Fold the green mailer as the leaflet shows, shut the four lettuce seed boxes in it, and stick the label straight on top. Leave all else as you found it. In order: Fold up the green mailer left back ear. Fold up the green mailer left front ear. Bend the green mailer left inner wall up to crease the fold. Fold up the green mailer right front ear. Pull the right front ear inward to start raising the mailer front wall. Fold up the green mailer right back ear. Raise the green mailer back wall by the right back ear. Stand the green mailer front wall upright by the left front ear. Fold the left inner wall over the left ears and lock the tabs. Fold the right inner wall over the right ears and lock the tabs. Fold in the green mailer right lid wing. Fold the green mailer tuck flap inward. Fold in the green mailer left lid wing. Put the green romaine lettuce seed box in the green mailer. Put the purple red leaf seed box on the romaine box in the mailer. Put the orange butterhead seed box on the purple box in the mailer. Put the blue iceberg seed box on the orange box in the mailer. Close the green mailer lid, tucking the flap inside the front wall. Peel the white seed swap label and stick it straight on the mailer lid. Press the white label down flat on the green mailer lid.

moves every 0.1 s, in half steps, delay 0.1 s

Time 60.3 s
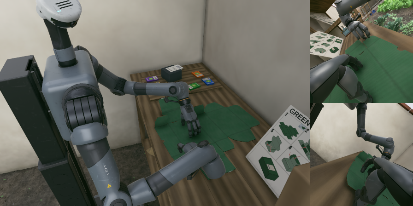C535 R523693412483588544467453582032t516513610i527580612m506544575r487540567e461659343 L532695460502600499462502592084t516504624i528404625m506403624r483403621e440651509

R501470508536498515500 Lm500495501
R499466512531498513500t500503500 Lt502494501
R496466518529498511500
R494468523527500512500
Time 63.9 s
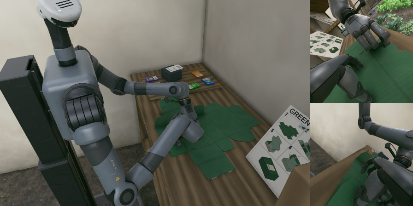C535 R513690438492597521465478591025t517517608i527575609m506544575r487540567e463661350 L532695460502600499462502593082t518502624i528404625m506403625r483403621e441651509

R520486452498500498500t500505499i500496499m500500499r500500499 Lt502495500
R516498456492506483500t500511497i499490496m500500497r500500497
R513506463489512467500t502516496i499485494
R509512467486514457500t500498501i500502502m500500501r500500501 Lt501495501
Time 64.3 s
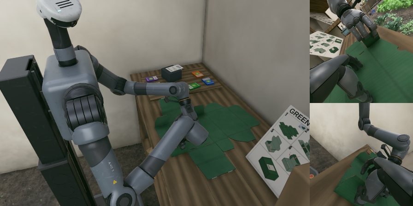C535 R516687429498598519465481592016t517523607i526569607m506544574r487540566e461659345 L532695460502600499462502593083t518503624i528404625m506404624r483403621e440651509

R507512469486512459500
R504510480492508475500 Lt501495501
R503510492m500501503
R504510500498500500500t500499500i500501500m500501504
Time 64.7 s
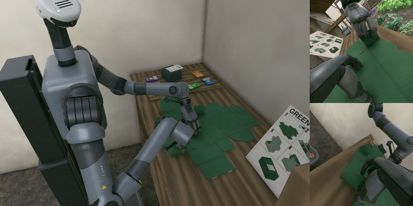C535 R518687423526596510471498596018t517522607i526570609m506543572r487540566e452658338 L532695460502600499462502593083t517503624i528404625m506403624r483403621e440651509

hold
hold
Rt500505500i500495500m500500503
Lm500498501
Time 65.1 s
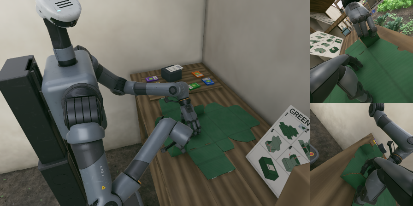C535 R518687423527596510471498596019t517522607i526571609m506544573r487541567e452658338 L532695460502600499462502592083t517503624i528404625m506403625r483403621e440651509

Ri500495500m500500502
Rt500502500i500495500
Ri500495500 Lt501496500
Rt500502500i500495500
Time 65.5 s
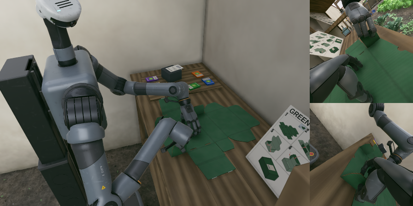C535 R518687423527596510471498596011t517527608i526565609m506544572r487541567e452658338 L532695460502600499462502592083t517503624i528404625m506404625r483403621e440651509

Rt500503500i500495500
Rt500504500i500495500
Rt500504500i500495500 Lt500496501
Rt500503500i500495500
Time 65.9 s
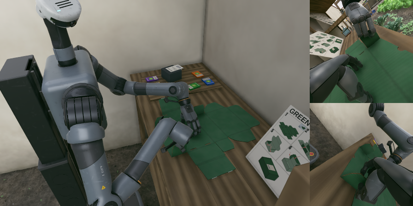C535 R518687423527596510471498596004t517530608i525557609m506544572r487541567e452658338 L532695460502600498462502592083t517503623i528404625m506404625r483403621e440651509

Rt500503500i500495500
Rt500504500i500495500
Rt500504500i500499500
Rt500505500i500500499
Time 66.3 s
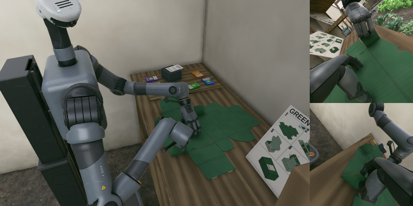C535 R518687423527596510471498596000t517534608i524552610m506544572r487541567e452658338 L532695460502600498462502592083t517503623i528404625m506404625r483403621e440651509

Rt500505500 Lm500497500
Rt500500499i500498499
Rt500502498i499495498m500500502r500500499
Rt501506496i499492495m500500499r500500497
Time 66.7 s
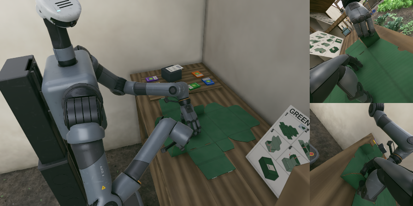C535 R518688423527596510471498596000t517537608i524552609m506544572r487541566e452658338 L532695460502600499462502592083t517503623i528404625m506403624r483403621e440651509

Rt501509495i499491494m500500497 Lm500497501
Rm500500497r500500497
R510504501500504504500m500500497r500500497
R522496500501508508500m500500497r500500497
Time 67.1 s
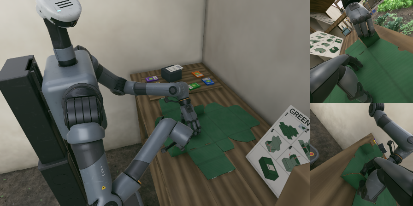C535 R518688423526596510472498596000t517537607i524551608m506544568r487541562e452658338 L532695460502600499462502592083t517503623i528404625m506403625r483403621e440651509

R532492503501512508500m500500497r500500497e520508520
R535492509501514508500e520510524 Lt501496501
R533496513501516508500m500501498r500501497 Lt501497501
R535500513501516508500
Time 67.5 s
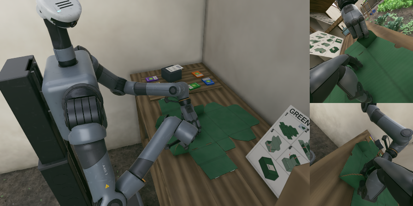C535 R524686424521597508482496598000t517537607i524551608m506544565r487541559e456660342 L533695460502600499462502592083t516501624i528404625m506401625r483403621e441651509

R535502513501516508500
R536504517501516506500m500500499r500501499 L494520505t502499500m500501500
R536506517501514506500 Lm500502500
R536510517503514508500 Lt504499500
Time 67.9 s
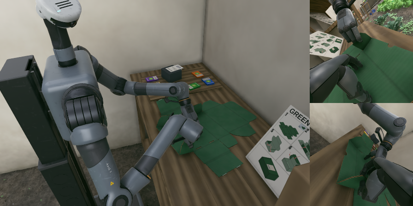C535 R530686426517598506493495600000t516537607i524551608m506545564r487542557e460660347 L532695460502600499462502592084t515503624i528404625m506401624r483403621e441651509

R527510512503512506500 Lt504498501m500503501
hold
Lt504497501
R506506503t505509496i500493496 Lt504497501m500502501
Lt505496501m500503501
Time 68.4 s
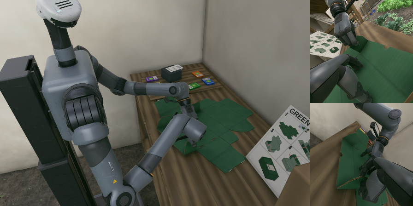C535 R532687427516599506498494600000t515537607i524551608m506545564r486542557e461661348 L533695460502600499462502592085t515504624i528404625m506402624r483403621e440651509

R516504501500470496500
R528498495499432488500e570472494
R536498499501440492500 Lt505496501
R535502511502478500500
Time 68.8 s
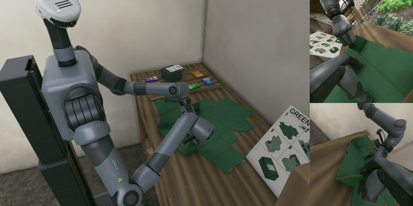C535 R536686427518598511466496594000t518537607i524551608m506545564r486542557e471657348 L533695460502600499462502593084t517504624i528404625m506403625r483403621e440651509

R532506517501506506500
R530508519499514508500 Lm500503500
R530510519499514506500 L496520502
R530512519499514506500 Lt504496500
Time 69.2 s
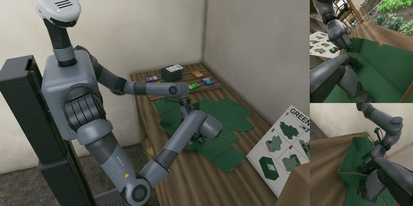C535 R542686430515598510472495596000t517537606i524551608m506545564r486542557e476656351 L532695460502600499462502593084t517504624i528404625m506403624r483403621e441651509

R523512514 Lm500503501
R513508509500504502500
hold
Lt503495501
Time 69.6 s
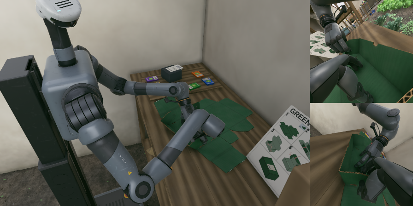C535 R544687431514599509477495597000t518537606i524551608m506545564r486542557e477656353 L532695460502600499462502593084t518504623i528404625m506403624r483403621e441651509

hold
R513510509500500502500 Lt502495501
R526516516498502504500
R532522519497502506500 Lt501495501m500503501
R530526521497500506500
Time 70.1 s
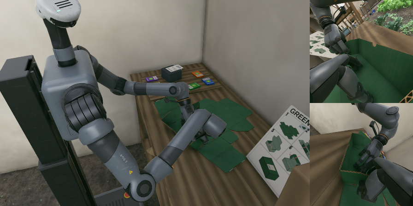C535 R547688432512599508478495597000t519537606i524551608m506545564r486542557e481655356 L532695460502600499462502592083t518503623i528404625m506403624r483403621e441651509

R528530522498500504500
R526532522498500504500 Lt500495501
R520524516498500504500
R511514509
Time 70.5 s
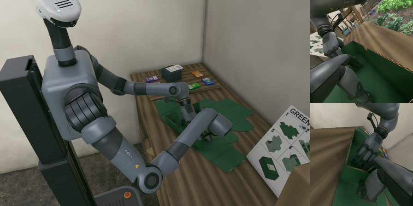C535 R551692435509599506478496597000t519536606i524551608m506545563r486542557e485654360 L532695460502600499462502592083t518503623i528404625m506403625r483403621e440651509

hold
Lt500495501
Lt499495501
R504508502 L498520502 B500500501
R502508498500502500500 L498520498 B501500504
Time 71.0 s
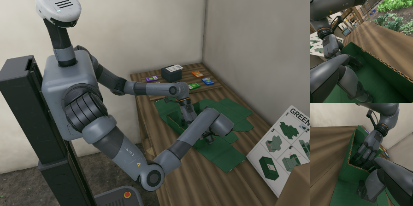C535 R552693436508600505478497597000t519536607i524551608m506545563r486542557e486653361 L532695460502600499462502592083t518503624i528404625m506404625r483403621e440651509

R502508496 L498520496498502502500 B501500508
R501508494500502500500 L497520494498504502500 B502500512
R501506490t500509497i499492495 L497520492t499496501 B502500515
R501506486500504500500 L497520490498504502500 B503500518
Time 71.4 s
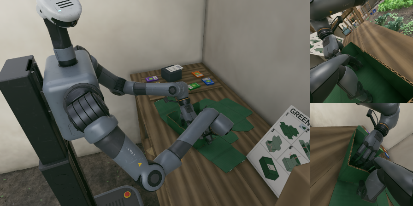C535 R552693437508600505477497597000t519536607i524551609m506545564r486542557e486653362 L532694461502600499461502592080t517500624i528404625m506403625r483403621e440651509

R502506480500506500500 L499522486498506502500t501500500 B503500520
R501506472500508500500 L498522482498506502500t501502499 B504500521
R501506466500508500500 L500522476496506502500t501504499m500502500 B504500522
R503506464500508500500 L501522472496508502500t501506499 B504500523
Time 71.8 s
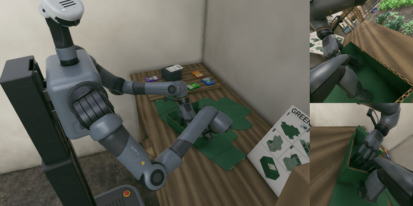C535 R551693440508600505475497597000t517536607i524551608m506545564r486542557e488655362 L531694463502600499459501591076t516496624i528404625m506404625r483403621e438651510

R502504462500508500500 L501522472498508502500t502507499 B503500523
R502506460500508500500 L501522470498508502500t502507499m500501500 B503500522
R502506458500508502500 L501522468496508502500t502508499 B503500520
R502506458500508502500e476506476 L501520470496508502500m500501500 B503500519
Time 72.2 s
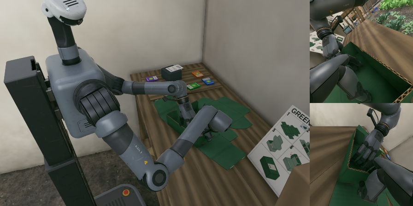C535 R552693441508600505474497597000t517536607i524551608m506545564r486542557e490655362 L531694464502600499458501591079t516499624i528404625m506404625r483403621e437650509

R502506460500508500500 L501520472498508502500 B503500517
R501506464500508500500 L502520474498508502500t503506499 B503500514
R501506468500508502500t502510496 L502520476498508502500t503506500m500499501 B502500511
R501508472500506502500 L502520480498506502500 B501500507
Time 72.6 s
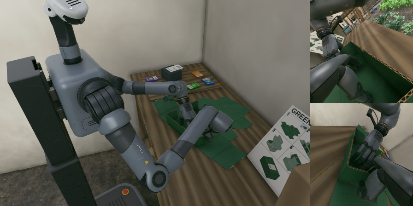C535 R552693440508600505475497597000t517536607i524551608m506545563r486542557e489656361 L531695463501600499460501592081t517502623i528404625m506407624r483403621e438649508

R502508476500504500500 L501520484498504502500m500496501 B501500504
R500508480500504500500 L501520486498504502500m500494501
R500510482 L501520486t501500500m500492501
R501510486500502502500 L501518488t500498500m500489501
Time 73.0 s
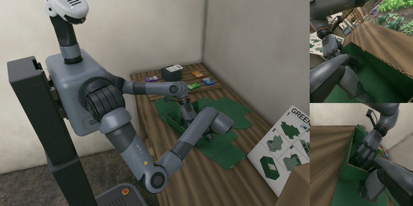C535 R553692438509599505477497597000t517537607i524551608m506545563r486542557e488656359 L532695462502600498461502592084t518508623i528404625m506411624r483403621e439649506

R499510490 L501518492500502502500t500496500m500487501
L501518494t500495501m500486502
Lt499493501m500486501
R500512498 Lt499492501m500485501
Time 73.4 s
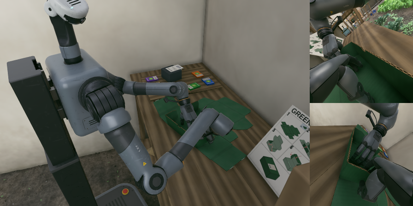C535 R553692437509599506478497597000t517537607i524551609m506545563r486542557e488655359 L532695461503600498462503592086t518508623i528404625m506407624r483403621e439649506

Lt499492501
Lt499491502m500488501
Lt499491502m500491500
R504502500500500500500 L504502500500500500500t499491502
